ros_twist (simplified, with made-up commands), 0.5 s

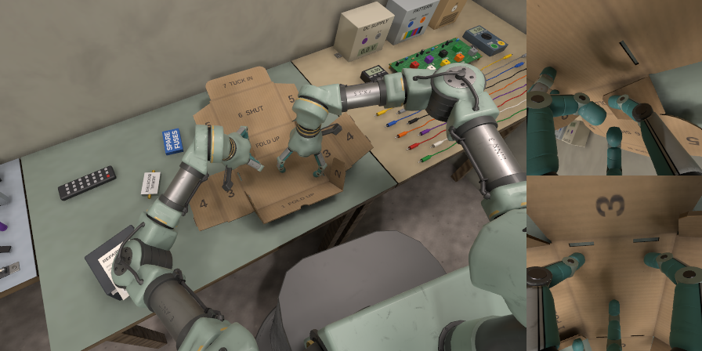R 522 -65 18, 0 1 -100, -87 50 1, 91, tips 0 -52 147, 46 26 147, -48 28 147. L 589 75 37, 33 -45 -83, 10 89 -44, 10, tips 0 -1 146, 17 -10 108, -16 -9 108. Base. Camera 94 215 763, 49 -19 -85, -35 -94 1

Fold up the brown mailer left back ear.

right_twist: {linear: {x: 0.000, y: 0.000, z: 0.000}, angular: {x: 0.00, y: 0.00, z: 0.00}}
right_gripper: {position: 0.087}
right_thumb: {thumb_x: 0.000, thumb_y: -0.001, thumb_z: -0.002}
right_index: {index_x: 0.000, index_y: 0.000, index_z: 0.000}
right_middle: {middle_x: 0.005, middle_y: -0.002, middle_z: -0.002}
left_twist: {linear: {x: 0.004, y: 0.099, z: 0.044}, angular: {x: 0.00, y: 0.00, z: 0.00}}
left_gripper: {position: 0.011}
left_thumb: {thumb_x: 0.000, thumb_y: 0.002, thumb_z: 0.001}
left_index: {index_x: 0.000, index_y: 0.000, index_z: 0.000}
left_middle: {middle_x: 0.000, middle_y: 0.000, middle_z: 0.000}
cmd_vel: {linear: {x: 0.000, y: 0.000}, angular: {z: 0.000}}
